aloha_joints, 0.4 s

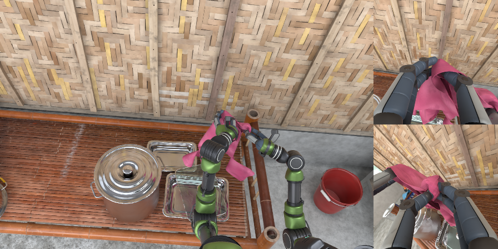R joints -12 30 108 74 -63 79, 689 66 614, 77 61 -19, 46 -74 -49, 0, tips 0 -2 144, 12 2 147, -12 3 148. L joints 2 37 122 38 -83 86, 718 183 677, 97 8 -23, 8 -100 0, 0, tips 0 5 146, 12 -5 147, -12 -3 148. Torso joints 438. Camera -176 384 1783, 60 -3 -80, 4 -100 7
[0.037, 0.644, 2.134, 0.661, -1.456, 1.494, 0.00, 0.000, 0.005, 0.146, 0.012, -0.005, 0.147, -0.012, -0.003, 0.148, -0.209, 0.521, 1.890, 1.293, -1.102, 1.385, 0.00, 0.000, -0.002, 0.144, 0.012, 0.002, 0.147, -0.012, 0.003, 0.148, 0.438]

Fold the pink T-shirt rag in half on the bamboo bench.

[0.029, 0.645, 2.135, 0.645, -1.446, 1.499, 0.00, 0.000, -0.025, 0.126, 0.012, 0.020, 0.134, -0.012, 0.022, 0.133, -0.219, 0.501, 1.893, 1.298, -1.079, 1.360, 0.00, 0.000, 0.024, 0.127, 0.012, -0.022, 0.132, -0.012, -0.021, 0.133, 0.438]
